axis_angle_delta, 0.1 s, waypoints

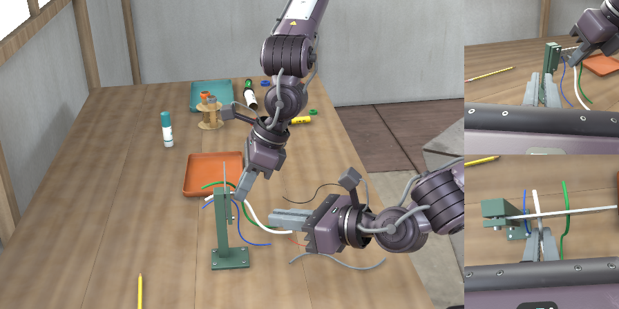R 640 -276 112, 36 -25 -90, -57 -82 0, 5. L 667 -127 140, 40 -90 -17, -92 -40 0, 7. Camera 1176 525 674, -49 -75 -44, -82 57 -6

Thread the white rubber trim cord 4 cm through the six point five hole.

right position: 0.3 -0.3 0.2; rotation: 0.65 0.76 0.03 2.6; gripper: 0.0
left position: 0.0 0.0 0.0; rotation: 0.22 -0.61 0.76 0.1; gripper: 0.9
